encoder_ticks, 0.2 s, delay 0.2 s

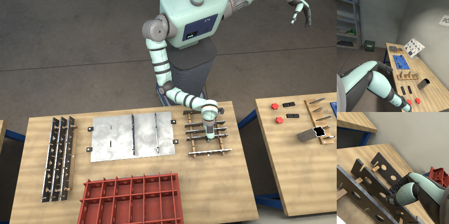R joints 45 13 -14 86 34 -110 77, 606 -168 62, 0 0 -100, 95 -33 0, 0, tips 13 32 104, 17 45 106, 3 46 105. L joints -19 96 73 140 -141 119 -74, 361 367 418, 77 -32 -55, -22 -95 24, 81, tips 13 10 103, 18 -89 104, 3 -89 105. Torso joints 250. Base. Camera 737 -469 1069, -33 15 -93, 41 91 0
2566,2194,1888,3025,2433,794,2922,0,13,32,104,17,45,106,3,46,105,1831,3136,2874,3639,443,3402,1211,81,13,10,103,18,-89,104,3,-89,105,250,0,0,2048

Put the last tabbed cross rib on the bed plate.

2596,2189,1922,3062,2483,691,2947,0,14,45,100,16,34,102,4,42,103,1831,3134,2876,3641,443,3404,1210,81,13,10,103,18,-89,104,3,-89,105,251,0,0,2048
